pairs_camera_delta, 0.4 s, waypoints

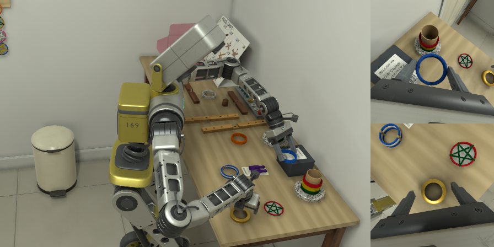R 209 303 1600, 11 48 87, 92 27 -26, 90. L 411 123 1754, 36 93 7, -72 33 -61, 76. Base. Camera 1947, 8 -83 -55

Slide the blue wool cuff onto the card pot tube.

R: position x=+0 y=+1 z=+1 | L: position x=+81 y=+29 z=-50 rotation rx=+1.1 ry=-12.1 rz=-8.0 grip=-6 | base forward=+0 left=+0 turn_left=+0.0
